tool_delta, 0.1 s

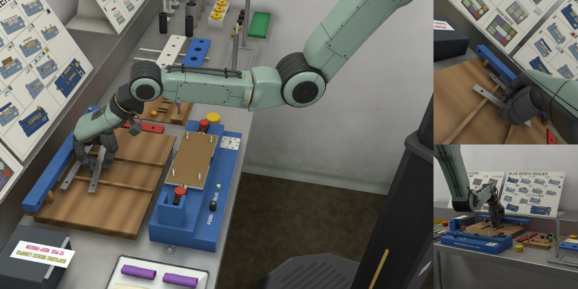R -253 796 853, 0 100 0, -100 0 1, 11, tips 19 41 148, 30 71 150, 8 71 149, -13 48 76. Base. Camera 855, 3 65 76, 100 -4 0

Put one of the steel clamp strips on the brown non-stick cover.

R500500495500500500489t502518494i498490497m499492496r500500497 B500500500
